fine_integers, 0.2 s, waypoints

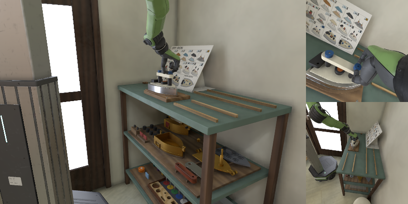R 333 -497 923, 18 3 -98, 57 -82 8, 10, tips 17 29 107, 18 64 108, 6 45 63, -10 43 56. Base. Camera -692 -530 1050, 96 11 -26, 12 -99 -1
33255,-49741,92262,29544,9409,2894,969,1673,2942,10661,1763,6357,10777,632,4465,6294,-1002,4342,5578,0,0,0

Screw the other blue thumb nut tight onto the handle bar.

33243,-49759,92202,29509,9410,2916,0,1828,3553,10308,1894,5518,10416,631,4415,6360,-1000,4302,5577,2,0,1
